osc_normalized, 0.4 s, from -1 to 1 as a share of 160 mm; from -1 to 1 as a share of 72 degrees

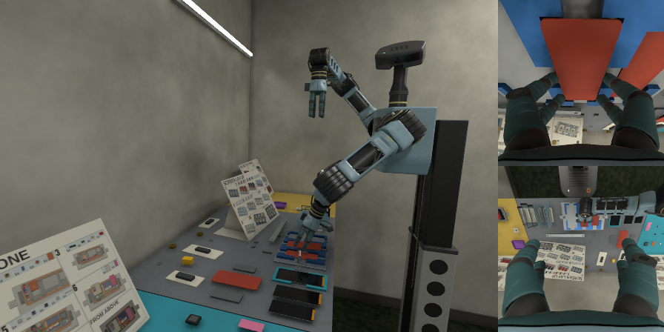R 347 29 573, 0 0 -100, 0 100 0, 112, tips 19 -66 131, 19 66 131, -19 66 131, -19 -66 131. L 381 53 33, 38 0 -92, 0 100 0, 61, tips 18 38 131, 19 -39 131, -19 -33 131, -19 34 131. Base. Camera 264 1170 521, 30 -94 -15, -95 -31 2

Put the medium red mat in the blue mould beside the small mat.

[0.000, 0.000, 0.000, 0.000, 0.000, 0.000, -1.00, 0.000, 0.000, 0.000, 0.000, 0.000, 0.000, 0.000, 0.000, 0.000, 0.000, 0.000, 0.000, 0.003, 0.002, 0.000, 0.000, 0.000, 0.000, -0.10, 0.000, 0.027, 0.002, 0.000, -0.033, 0.001, 0.000, 0.000, 0.000, 0.000, 0.007, 0.000, 0.000, 0.000, 0.000]
